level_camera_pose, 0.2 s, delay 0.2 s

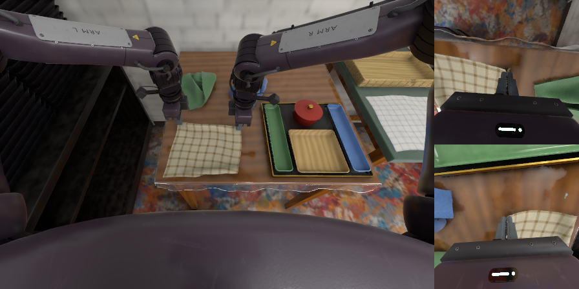R 81 512 371, 0 100 0, -1 0 -100, 2. L -141 514 397, 0 100 -1, 1 1 100, 2. Base. Head 0 60. Camera 1249, 0 87 50, 100 0 0
R520628343500600500499500400002 L465629349500600499501501600002 B500500500 E500500

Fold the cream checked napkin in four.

R520632349500600500499500400003 L465633356500600500501500600003
